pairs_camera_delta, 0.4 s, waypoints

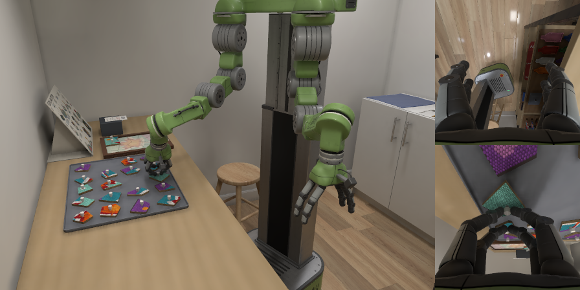R -235 94 1312, -17 63 75, -93 14 -33, 8, tips 18 -12 146, 18 12 146, -18 8 145, -18 -7 145. L 291 178 916, 1 93 37, -94 13 -31, 126, tips 18 74 147, 18 -74 147, -18 -74 147, -18 74 147. Base. Camera 601, -1 -93 -37

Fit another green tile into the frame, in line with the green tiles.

R: position x=+0 y=-20 z=-7 rotation rx=-0.4 ry=+0.1 rz=-0.1 grip=-8 thumb thumb_x=+0 thumb_y=+4 thumb_z=-1 index index_x=+0 index_y=-5 index_z=-2 middle middle_x=+0 middle_y=+0 middle_z=+0 ring ring_x=+0 ring_y=+1 ring_z=-1 | L: position x=+0 y=+0 z=+0 | base forward=+0 left=+1 turn_left=+0.0
